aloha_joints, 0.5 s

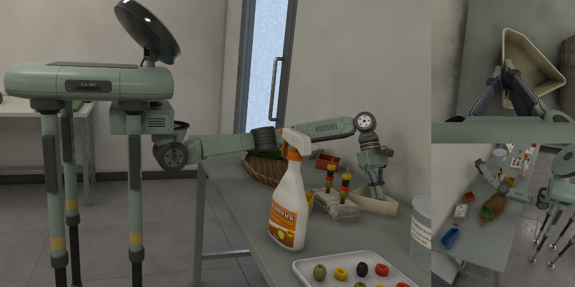R joints -8 95 70 47 80 88 43, 887 -286 972, 4 -48 -87, -100 -9 0, 3. Torso joints 618. Base. Camera 97 -1193 1416, 23 93 -27, 97 -22 5
[-0.141, 1.661, 1.217, 0.820, 1.389, 1.529, 0.759, 0.03, 0.618, 0.000, 0.000, 0.000]

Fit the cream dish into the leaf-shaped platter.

[-0.096, 1.762, 1.196, 0.694, 1.364, 1.602, 0.766, 0.00, 0.618, 0.000, 0.000, 0.000]
